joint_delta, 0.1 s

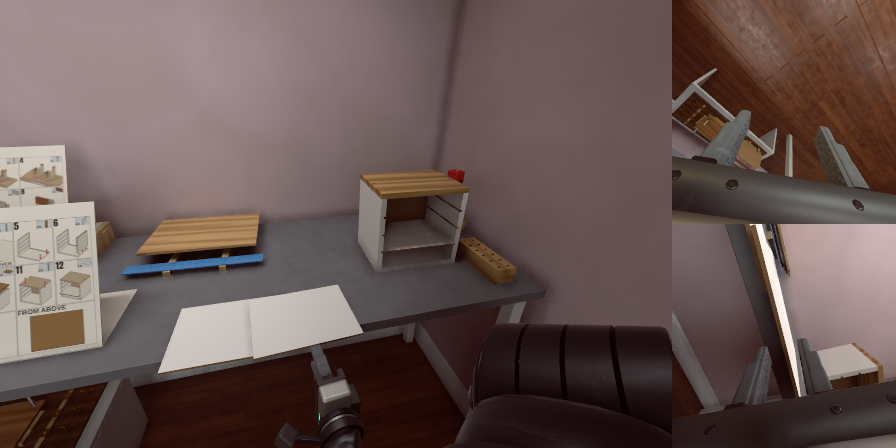R joints -30 24 -13 114 96 55 15, 367 -358 767, 83 -55 -1, -1 -3 100, 30. L joints 101 50 -98 35 96 -88 -15, 556 533 957, 16 -1 -99, -1 100 -1, 70. Torso joints 337. Base. Head -52 25. Camera 97 -72 1242, 56 -71 -43, -79 -62 0

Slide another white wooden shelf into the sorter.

R504501502497504497499500 B500500500
